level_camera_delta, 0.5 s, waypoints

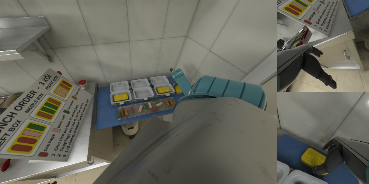R 357 575 559, -3 97 26, 99 0 11, 46, tips 15 5 124, 15 89 125, 6 43 74. L -342 586 -87, 0 100 0, 74 0 -67, 96, tips 15 12 123, 21 -106 124, 4 -106 125. Base. Head -48 49. Camera 627, 0 76 65, 100 0 0

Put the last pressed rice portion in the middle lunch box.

R499509504500500500500t499500500i500500500m500500500 B500500500
